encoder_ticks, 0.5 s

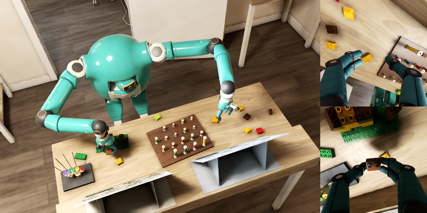R joints 93 62 -61 108 88 -93 -7, 487 -167 863, 0 1 -100, 30 95 1, 25, tips 0 -22 145, 12 20 146, -12 21 146. L joints 78 98 -54 90 -80 87 -47, 483 492 909, 1 0 -100, 48 -88 0, 52, tips 0 35 146, 12 -34 147, -12 -34 147. Torso joints 402. Base. Camera 1414 -35 2362, -60 11 -79, 26 96 -6
3110,2756,1352,3273,3046,990,1972,25,0,-22,145,12,20,146,-12,21,146,2937,3163,1436,3072,1138,3041,1514,52,0,35,146,12,-34,147,-12,-34,147,402,0,0,2048

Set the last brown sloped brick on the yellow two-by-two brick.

3098,2786,1374,3345,3061,982,2255,11,0,3,135,12,-1,138,-12,1,138,2937,3163,1436,3073,1138,3041,1515,52,0,35,146,12,-34,147,-12,-34,147,402,0,0,2048
